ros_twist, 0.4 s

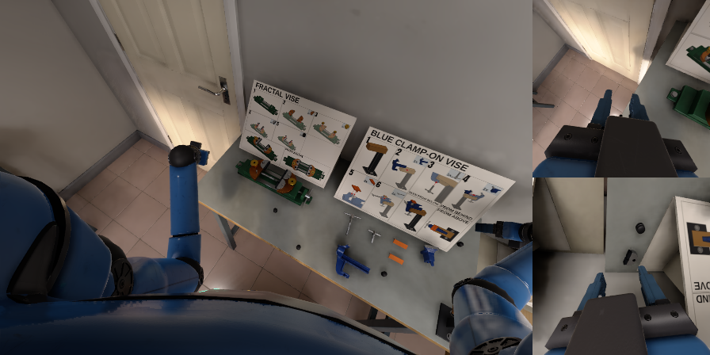R 519 -651 986, 43 1 -90, -1 100 1, 60. L 576 387 1028, 63 22 -74, 8 -97 -22, 34. Base. Camera 98 15 1716, 53 12 -84, 22 -97 0

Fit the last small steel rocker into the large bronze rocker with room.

right_twist: {linear: {x: 0.046, y: 0.028, z: -0.094}, angular: {x: 0.00, y: 0.00, z: -0.04}}
right_gripper: {position: 0.060}
left_twist: {linear: {x: 0.000, y: 0.000, z: 0.000}, angular: {x: 0.00, y: 0.00, z: 0.00}}
left_gripper: {position: 0.034}
cmd_vel: {linear: {x: 0.000, y: 0.000}, angular: {z: 0.000}}
